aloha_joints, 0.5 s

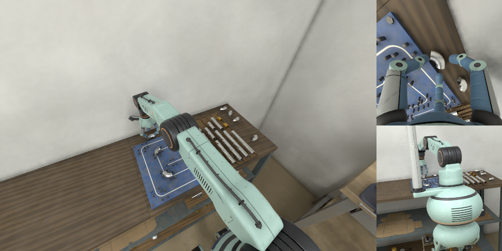R joints -8 68 33 -1 67 68, 697 105 849, 7 1 -100, 51 -86 3, 47, tips 0 -32 147, 27 16 147, -27 16 147. Torso joints 276. Base. Camera 45 173 1529, 63 -32 -71, -45 -89 0
[-0.145, 1.190, 0.578, -0.020, 1.166, 1.186, 0.33, 0.000, -0.032, 0.147, 0.027, 0.016, 0.147, -0.027, 0.016, 0.147, 0.276, 0.000, 0.000, 0.000]

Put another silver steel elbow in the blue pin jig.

[-0.146, 1.245, 0.544, -0.023, 1.148, 1.176, 0.33, 0.000, -0.031, 0.147, 0.027, 0.016, 0.147, -0.027, 0.016, 0.147, 0.276, 0.000, 0.000, 0.000]
